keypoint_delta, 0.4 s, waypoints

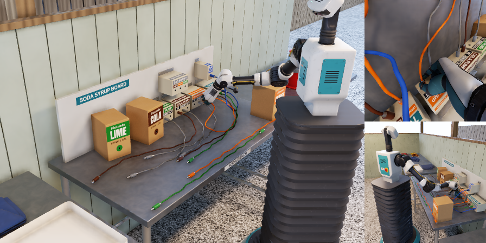R 167 992 2301, -24 63 74, -53 55 -64, 3, tips 16 33 124, 16 59 125, 6 43 69, -10 41 62, -22 40 56. Base. Camera 1053, 0 44 90, 100 -1 0

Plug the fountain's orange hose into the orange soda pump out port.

R511473489504494505494504494t498495500i500507500m500501503r500499504l500500502 B500500500
